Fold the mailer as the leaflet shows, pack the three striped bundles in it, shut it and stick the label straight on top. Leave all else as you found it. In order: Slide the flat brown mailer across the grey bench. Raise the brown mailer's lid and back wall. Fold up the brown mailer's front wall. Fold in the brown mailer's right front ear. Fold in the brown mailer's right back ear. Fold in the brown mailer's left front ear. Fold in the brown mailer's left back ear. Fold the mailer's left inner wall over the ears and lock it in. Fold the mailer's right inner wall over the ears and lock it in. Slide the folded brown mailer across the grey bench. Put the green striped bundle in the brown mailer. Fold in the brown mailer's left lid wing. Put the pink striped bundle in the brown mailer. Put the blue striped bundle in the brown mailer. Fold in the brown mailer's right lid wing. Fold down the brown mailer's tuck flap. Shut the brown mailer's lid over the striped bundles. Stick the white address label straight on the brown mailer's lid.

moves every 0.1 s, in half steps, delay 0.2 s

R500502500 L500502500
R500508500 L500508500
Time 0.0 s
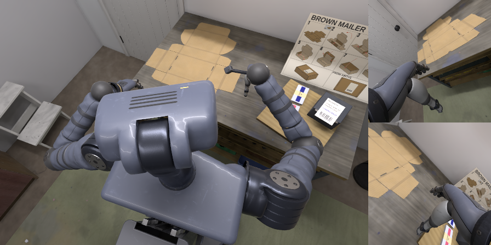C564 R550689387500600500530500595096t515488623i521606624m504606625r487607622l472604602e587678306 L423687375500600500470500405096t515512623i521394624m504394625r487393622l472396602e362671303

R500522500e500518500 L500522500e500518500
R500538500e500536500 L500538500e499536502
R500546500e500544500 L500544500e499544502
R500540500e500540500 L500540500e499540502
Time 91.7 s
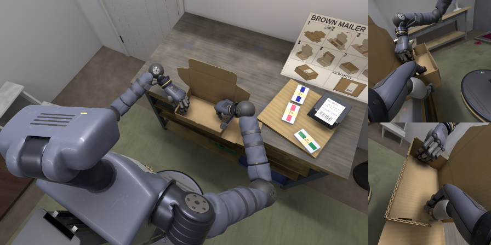C564 R521726365501600501434500575000t510541624i520544623m504553625r487551621l472552609e547692272 L467722375500592460413519545011t515458621i520438623m504427624r487429621l473422610e390701361

L510518500482498514500t502493497i500496501m500498500
L508526499r500501500l500499500
L508534499t502493497m500499500
R503536500 L507540500t502493498i500499500l500499500
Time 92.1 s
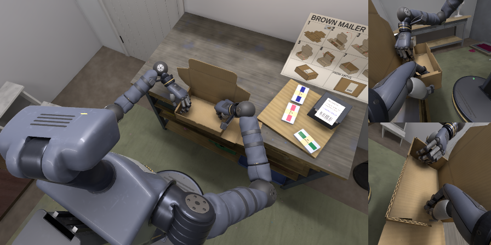C564 R521726365501600502434500575000t510541624i520544623m504553625r487551621l472552609e547692272 L468721375492586450410516542018t514462623i520435624m504423625r487427621l473420610e394699363

L506546499t501494498
L507550498l499499500
L505552496i500499500l499498500
Lt499495499r500499500
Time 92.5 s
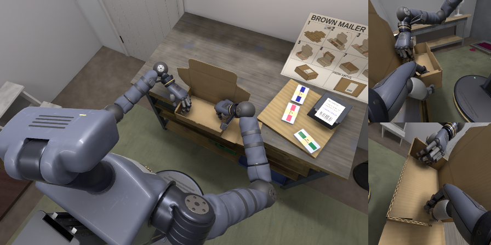C564 R521726365501600502434499575000t509541623i520544623m504554625r487551621l472552609e547692272 L469722376493588452411517543019t517461622i520433624m504422625r487428621l473419610e394699363

hold
Ll500499500
Lr500501500
R502526501t504508498i500498499m500497499r500499500 L505542496t498490498i500503500m500501500
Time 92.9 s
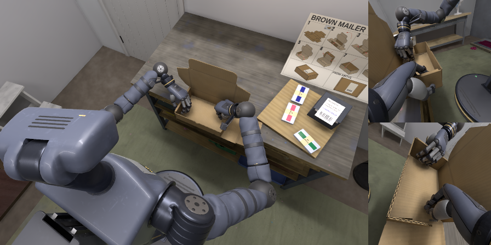C564 R521726365501600502434499575000t509541623i520544623m504554625r487551621l472552609e547692272 L469723376494589454411517543019t518461621i520432624m504422625r487428621l472418610e394699362

R502506501t501500500i500499500m500499500r500499500 L504532495t498489497i500503499l500499500
R502496501t500498500i500501500m500501500r500501500l500502500 L504528495i500503499
R503494502t500498500i500503500m500503500r500503500l500503500 Lt499489497
R502494504t501497500i500507502m500504500r500505500l500505500 L504528495
R502496504t502493500i500514502m500508500r500509500l500508500
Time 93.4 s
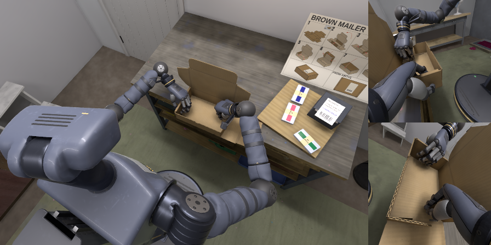C564 R521726365501600500434500575000t509539624i520544623m504554625r487552622l472553609e548692272 L469723376493588453411516543017t518460621i520435624m504423625r487429621l473416610e394700363

R502476504t504485500i500524502m500515500r500517500l499515501
R505440504t504479500i500523501m500517500r501519500l500522501
R511420498502498504500t504480500i501523500m500517500r500520500l500519501
R521426485505492506500m500512500r500513500l501512499
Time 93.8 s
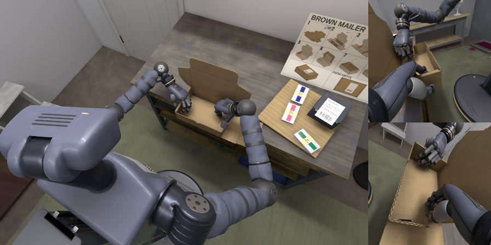C564 R521722364500600500434500575016t511531624i520559625m504564625r487562622l472563609e548691272 L469722376492588453411516543016t517460622i520436623m504423625r487429621l473416610e394699363

R537452470509486511500t501495500l500506499
R553486455511482518500
R563508447515478521500t501500500i500501500l500502500
R566512444516478522500
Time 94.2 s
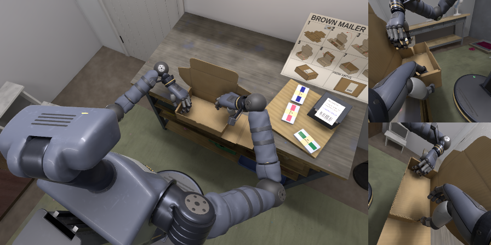C564 R524705361496600505430494571055t514512624i521581625m504581625r487582622l472583609e553686270 L469722376492588453411516544015t517460622i520436623m504423625r487429621l473416610e394699363

R564514443518478523500
R564518440518480523500
R558526434518486523500
R550534425518498526500
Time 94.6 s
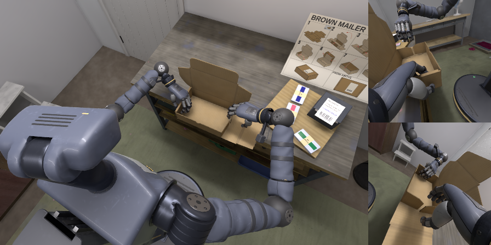C564 R537706348478596516422473557055t515512624i521582625m504582625r487583622l472585609e555686256 L469722375492588453411516544016t517460622i520436623m504423625r487429621l473416610e394699363

R541542421518508526500
R533548420517514525500
R529550420517518525500
R528548421517518525500
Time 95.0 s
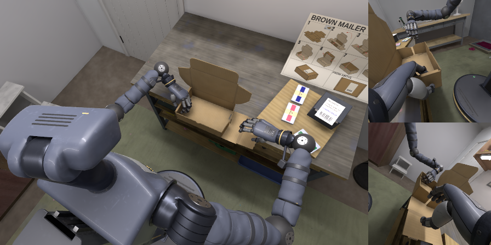C564 R547711332460587529428451549055t515512624i521582625m504582625r487583622l472585609e552688240 L469722375492588453411516544015t517460622i520436623m504423625r487429621l473416610e394699363

R522540439513514519500
R512522474
R503510500
hold
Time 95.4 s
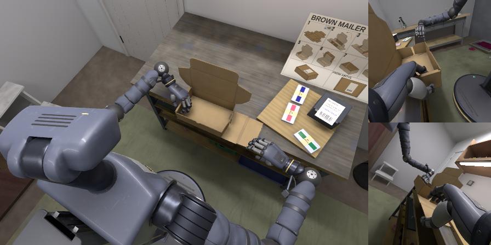C564 R552719315451575545444434549055t515512624i521582625m504582625r487583622l472585609e544692224 L469722375492588453411516544015t517460622i520436623m504423625r487429621l473416610e394699363

hold
R502506504499500502500
R504510501500500503500t500505500i500496500m500496500r500496500l500496500
R521536485504500508500t500506500i500495500m500495500r500495500l500495500 Lr500499500
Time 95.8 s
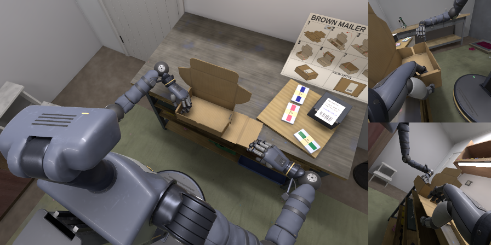C564 R552720315451574545444433549055t515512624i521582625m504582625r487583622l472585609e544692224 L469722375492588453411516544015t517460622i520436623m504423625r487429621l473416610e394699363

R536564472511500513500i500495500m500495500r500495500l500496500
R540582480512500514500t500505500m500499500l500498500
R533584502509500511500t500501500m500499500 Lr500501500
R519580531505498506500t500505500i500497500m500498500
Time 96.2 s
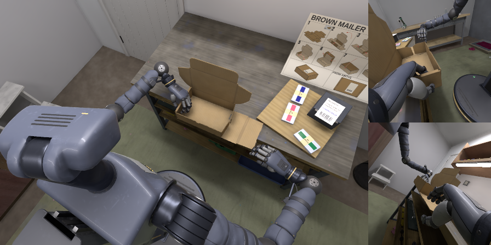C564 R556726311447570549448428547046t515517624i521577625m504578625r487578622l473580609e543695227 L469722375492588453411516544015t517459621i520436623m504423625r487428621l473416610e394699363

R504570555t500499500i500499500m500499500
R483546564498498499500i500501500
R465518561497496498500 Lr500499500
R468482544497496498500i500501500e492506487
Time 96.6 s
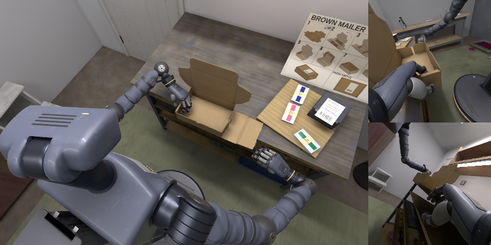C564 R560742316442563552453423542040t515520624i521575625m504576625r487577622l473579609e543699245 L469722375492588453411516544015t517459622i520436623m504423625r487429621l473416610e394699363

R474452533495496496500e500498466
R479438522493494492500m500502500e507490460 Lt500489496i500502500m500502499r500502500
R484434515493492490500m500502500
R484436515488490486500 Lm500502500
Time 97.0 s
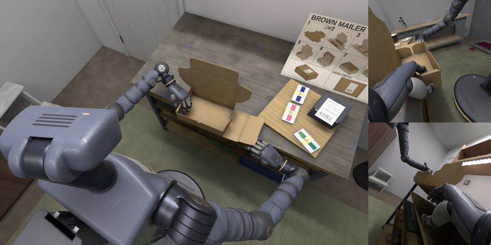C564 R553739325442565549450424542043t515518624i521576625m504576625r487577622l473579609e542700246 L469723375492588452411516543014t517458621i520436623m504423625r487428621l473416610e394699363

R480436517484488481500 Li500502500r500502500l500499500
R475438521483488475500 Lm500501500
R471442523482488474500
R466448527480488473500
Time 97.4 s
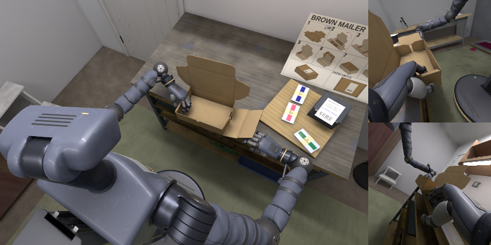C564 R549726327446573541441432543044t515518624i521576625m504576625r487577622l473579609e546696240 L469723376493588452411516542012t517457621i520437624m504425624r488430621l473416610e394700362

R463452530481488471500 Lr500499500
R458456534481490471500 Lt500489496i500502499m500501500r500501500l500499500
R451462536483494473500
R447472538488496479500
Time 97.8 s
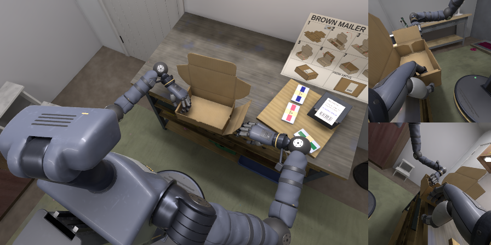C564 R541711332462590523423455545044t515518624i521576625m504577625r487577622l473579609e552689242 L469723376494588452411516542011t517457621i520437624m504426624r488431621l473415610e394700362

R444482539492496487500 Lr500499500
R444496539496498492500
R446508537498498496500
R451530536497494498500 Lr500501500
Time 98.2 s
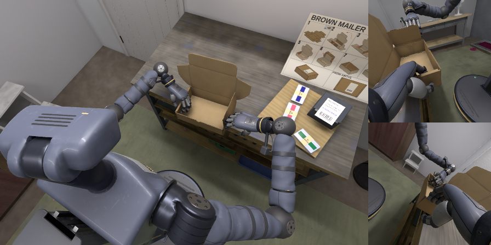C564 R530704338477596513415474545043t515518624i521576625m504575625r487577622l473579609e555687251 L469723376493588452411516542011t517457621i520437623m504427624r488432621l473414610e394700362

R461550533496492495500i500506501m499505501
R476564527495492489500i500506501
R489564519493492485500m500504501 Lr500499500
R497544510493496490500i500501500
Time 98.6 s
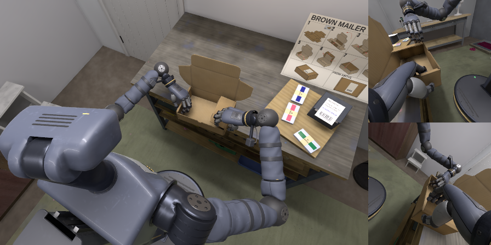C564 R520708345481598510412478543042t515518624i521575625m504576625r487577622l473579609e552690259 L469723375493588452411516543011t517457621i520436623m504427624r488432621l472414610e394699363

R501524506r500497500l500497500
Rt499507500i500498500m500497500r500495500l500495500 Lr500501500
Rt500509500i500497500
Rm500496499
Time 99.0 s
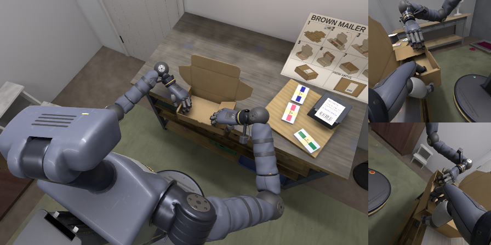C564 R518715347487599506410486541047t516516624i521577625m504579625r487577622l473579609e551691262 L469723375493588452411516543010t517457621i520436623m504427624r488431621l472414610e394699363

R503518502498498496500t500509499 Lr500499500
R505520504498496493500t500510499i500497500
R506522505496496492500t500510499i500496500
R508522503494496491500t499510499m500497500 Lr500501500
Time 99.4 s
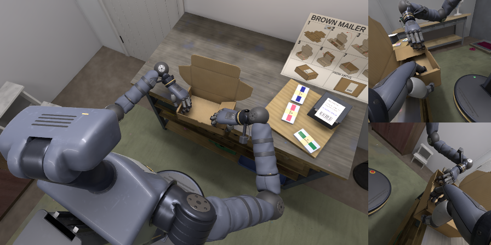C564 R519716347489599506409488540044t516517624i521576625m504578625r487572622l473575609e551691262 L469723375493588452411516543010t517457621i520436623m504427624r488432621l472414610e394699363

R508524503494496491500t499510499i500494499
R509524504496496492500t498510498i500491498m500495499r500498500l500498500
R509526504496496492500t498511498i500490498m500494499 Lr500499500
R509528504494496491500
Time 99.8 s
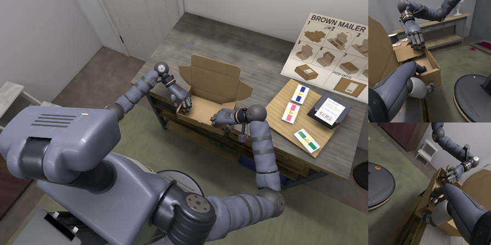C564 R520717347496600503408495538039t517522624i521576625m504576625r487572622l473575609e551690264 L469723375493588452411516543010t517457621i520436624m504427624r488432621l472414610e394699363

R509526504494496491500t497510499i500490499m500495499l500499500
R509526504496496492500t497510499i500489499m500495499r500499500l500498500 Lr500501500
R509526504496494492500t497511498i500489498m500495499r500498500
R509526504496494492500t496512498i500488498m500495499r500497500l500497500
